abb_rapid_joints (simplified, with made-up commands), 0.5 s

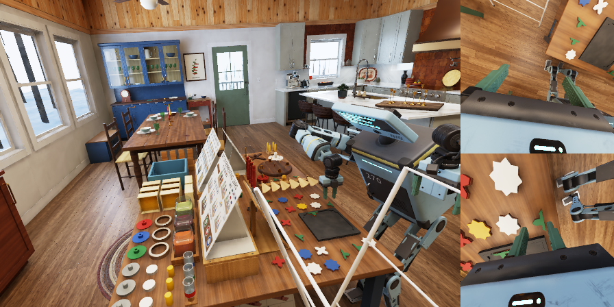R joints 142 33 -113 138 -85 70 22, 328 -120 58, 0 0 -100, -98 20 0, 38. L joints 31 124 26 111 131 -98 32, 364 379 322, 0 0 -100, 0 -100 0, 110. Torso joints 359. Base. Camera 1159 812 763, -27 -90 -35, -95 31 -6
T_ROB_R: MoveAbsJ [142.4,33.0,-112.8,137.6,-84.6,69.8,21.7], v10, fine, tool0;
T_ROB_R: g_MoveTo 38.3;
T_ROB_L: MoveAbsJ [31.2,123.9,25.6,111.4,131.4,-98.1,32.3], v10, fine, tool0;
T_ROB_L: g_MoveTo 110.0;
Set_torso [359.5];
Set_base [0.0,0.0,0.0];

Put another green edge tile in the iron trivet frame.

T_ROB_R: MoveAbsJ [137.8,31.1,-115.8,136.7,-91.3,68.0,24.7], v80, fine, tool0;
